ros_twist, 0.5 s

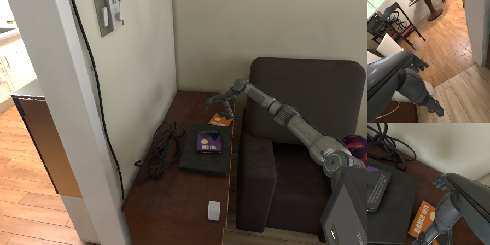R 593 -881 858, 6 4 -100, 97 -25 4, 114, tips 18 -33 135, 25 144 135, 5 144 136, -15 145 131, -34 141 108. L 729 265 804, 0 0 -100, -100 0 0, 114, tips 18 13 147, 25 -124 148, 5 -125 149, -15 -125 145, -33 -123 122. Camera 516 510 1719, 18 -81 -56, -98 -20 -3

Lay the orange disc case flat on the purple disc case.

right_twist: {linear: {x: -0.010, y: -0.052, z: -0.110}, angular: {x: -0.01, y: 0.01, z: -0.07}}
right_gripper: {position: 0.114}
right_thumb: {thumb_x: 0.000, thumb_y: 0.000, thumb_z: 0.000}
right_index: {index_x: 0.000, index_y: 0.000, index_z: 0.000}
right_middle: {middle_x: 0.000, middle_y: 0.000, middle_z: 0.000}
right_ring: {ring_x: 0.000, ring_y: 0.000, ring_z: 0.000}
right_little: {little_x: 0.000, little_y: 0.000, little_z: 0.000}
left_twist: {linear: {x: 0.000, y: 0.000, z: 0.000}, angular: {x: 0.00, y: 0.00, z: 0.00}}
left_gripper: {position: 0.114}
left_thumb: {thumb_x: 0.000, thumb_y: 0.000, thumb_z: 0.000}
left_index: {index_x: 0.000, index_y: 0.000, index_z: 0.000}
left_middle: {middle_x: 0.000, middle_y: 0.000, middle_z: 0.000}
left_ring: {ring_x: 0.000, ring_y: 0.000, ring_z: 0.000}
left_little: {little_x: 0.000, little_y: 0.000, little_z: 0.000}
